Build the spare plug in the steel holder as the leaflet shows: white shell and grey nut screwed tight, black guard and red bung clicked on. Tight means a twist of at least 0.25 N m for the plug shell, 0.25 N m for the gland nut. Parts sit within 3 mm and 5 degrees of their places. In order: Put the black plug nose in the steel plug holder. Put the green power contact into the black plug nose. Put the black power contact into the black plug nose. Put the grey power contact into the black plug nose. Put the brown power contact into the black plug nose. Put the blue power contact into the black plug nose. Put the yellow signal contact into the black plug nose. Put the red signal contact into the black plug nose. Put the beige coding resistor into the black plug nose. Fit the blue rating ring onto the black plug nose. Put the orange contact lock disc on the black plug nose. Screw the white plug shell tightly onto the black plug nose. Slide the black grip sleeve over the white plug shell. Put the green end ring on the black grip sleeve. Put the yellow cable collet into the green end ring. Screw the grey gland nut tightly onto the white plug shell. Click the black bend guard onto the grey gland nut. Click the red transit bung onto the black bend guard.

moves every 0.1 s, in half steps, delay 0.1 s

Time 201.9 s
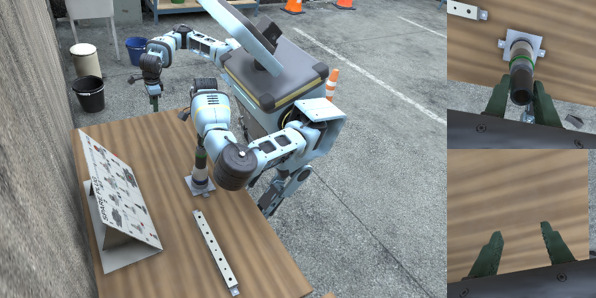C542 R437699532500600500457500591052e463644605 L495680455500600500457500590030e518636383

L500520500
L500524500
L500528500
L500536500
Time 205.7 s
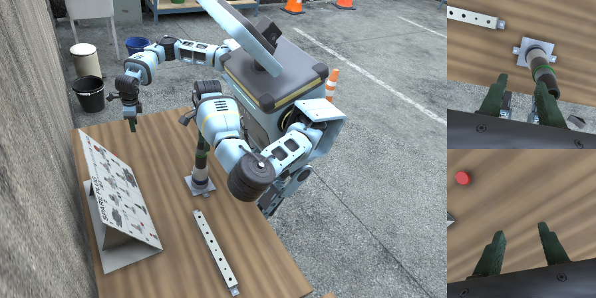C542 R417712506501600500493500600045e448648579 L498674440500600500457500590038e528635374

R439548423499532502497 L520528398e595524442
R441554426499532502500 L520530398
R447556433499532502500 L521532401
R463552453499524502500 L521534401
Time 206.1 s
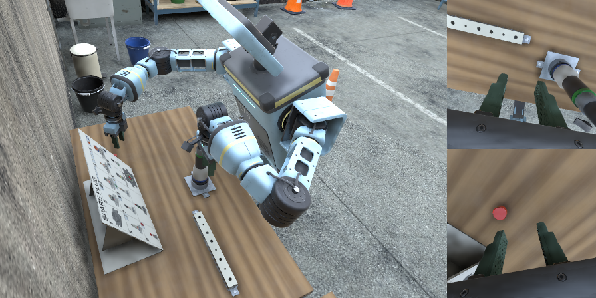C542 R404723489501600500517500598042e444654557 L503681417500600500457500590038e549640361

R478538474499516502500 L518534402
R490522492 L520538404
L520540404
L519544406
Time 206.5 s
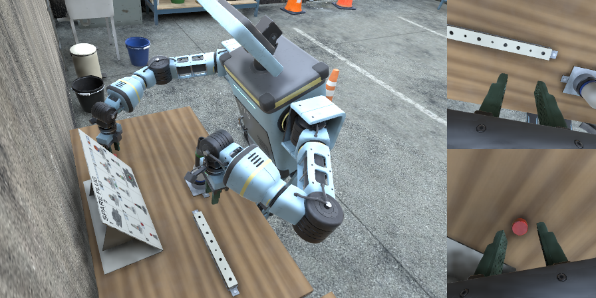C542 R400730484500600500527500596042e445659545 L507689396500600500457500590038e569646355

L516546414
L512542438
L506532464
L502518484
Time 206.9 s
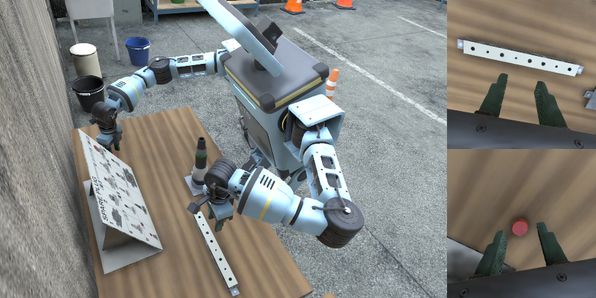C542 R400730484500600500527500596042e445659545 L510698380500600500457500590038e582649354

R500500500 Le504494500
hold
hold
R499510497500502500496
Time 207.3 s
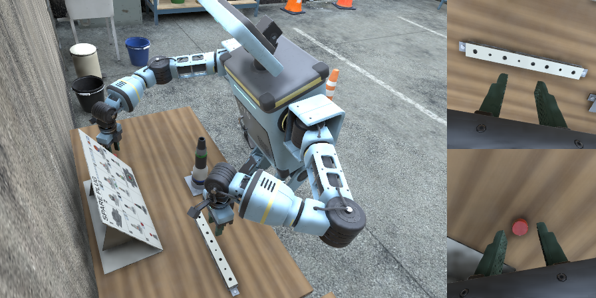C542 R400730484500600500527500596042e445659545 L510699378500600500457500590038e583649354

R497520497
R499524497500500500496
R501520498
R500510500500500500496
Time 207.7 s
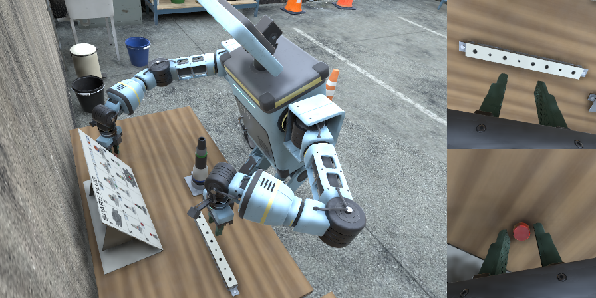C542 R399734484500600500528500596035e445661544 L510700378500600500457500590038e583649354

hold
R500500500
R500500500500500500496
hold
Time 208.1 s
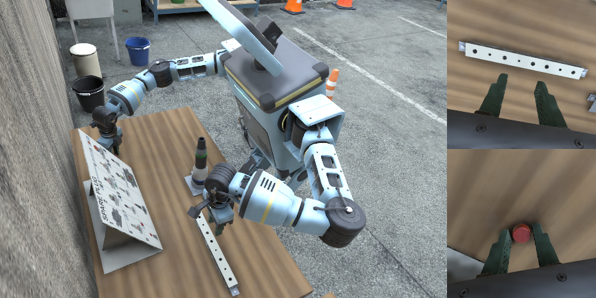C542 R399735484500600500528500596027e445661543 L510699378500600500457500590038e583649354

R500500500500500500496
hold
R500500500500500500496
hold
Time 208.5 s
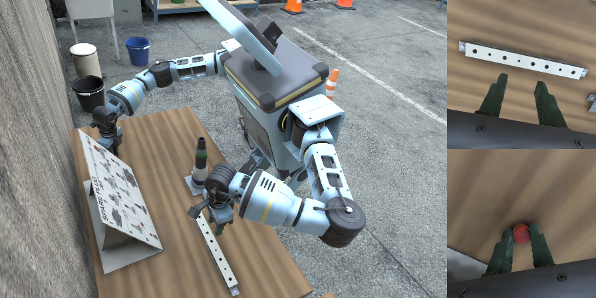C542 R399735484500600500528500596022e445661543 L510699378500600500457500590038e583649354

R500500500500500500496
R500500500500500500505
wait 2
R500488500
R503472499500498500500
R511442500500492500500
R527420502500486500500
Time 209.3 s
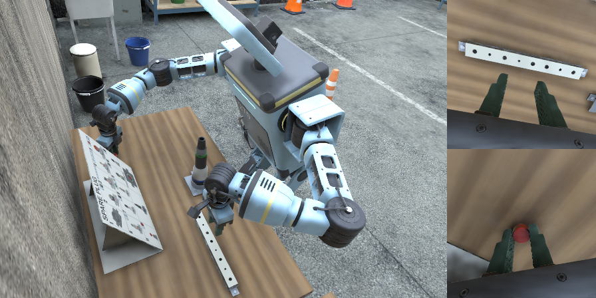C542 R400732484500600500527500596022e445660544 L510699378500600500457500590038e583649354

R544408503500484500500
R561412503501482498500
R574420500501482498500e498452538
R582428495501482498500
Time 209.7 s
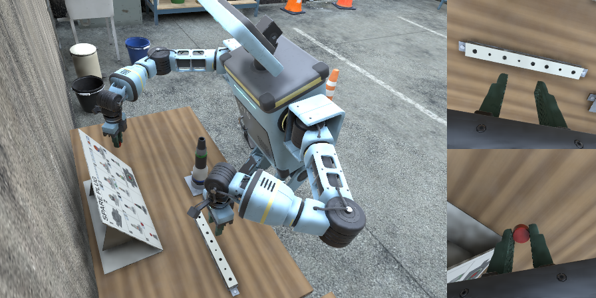C542 R409713484499600500516500599022e443651553 L510699378500600500457500590038e583649354

R589434489501482498500
R589436482501482498500
R592440477501482498500
R594444471501480498500
